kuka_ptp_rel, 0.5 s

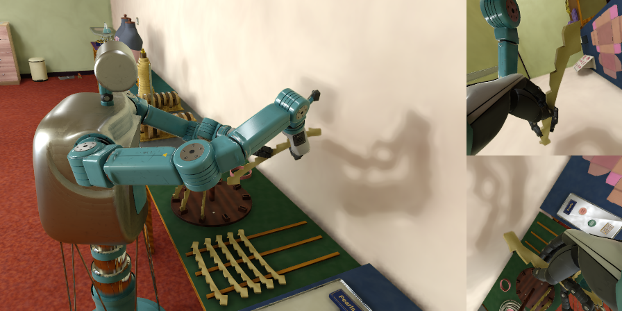R joints 106 29 -73 60 -76 84 -69, 622 -117 522, 3 92 -40, 37 -38 -84, 19, tips 15 29 124, 21 62 125, 4 64 125. L joints 68 10 -63 108 3 -47 -9, 543 -123 487, 95 -20 -25, 9 92 -39, 3, tips 15 -38 125, 21 -56 125, 4 -56 125. Torso joints 340. Base. Camera 315 -1081 950, 11 89 -44, 99 -11 4

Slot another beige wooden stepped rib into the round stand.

R: PTP_REL {A1 -0.01, A2 -0.15, A3 -0.02, A4 -0.29, A5 -0.01, A6 0.02, A7 -0.14}
R: GRIP(4.5)
L: PTP_REL {A1 0.00, A2 0.03, A3 0.01, A4 -0.11, A5 0.05, A6 0.13, A7 0.00}
L: GRIP(0.0)
SET_base({forward 1.0, left 4.1, turn_left -1.41})
